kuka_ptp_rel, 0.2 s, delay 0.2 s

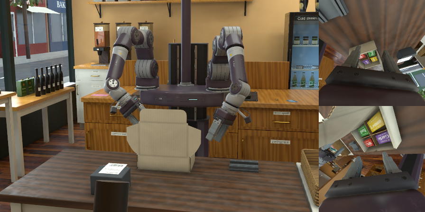R joints 10 15 56 77 -126 -55 -33, 430 -102 177, 0 67 -74, -31 -70 -64, 60. L joints 15 40 22 83 -139 -43 16, 512 209 149, 11 -44 -89, 89 -36 29, 63. Torso joints 782. Base. Camera 2122 349 593, -96 -22 -19, -22 98 -1

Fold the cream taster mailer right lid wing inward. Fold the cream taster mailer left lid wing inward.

R: PTP_REL {A1 2.58, A2 2.43, A3 -4.12, A4 -0.48, A5 -1.10, A6 -1.05, A7 14.19}
L: PTP_REL {A1 -1.11, A2 2.12, A3 -2.56, A4 -1.49, A5 -3.36, A6 -0.90, A7 15.69}
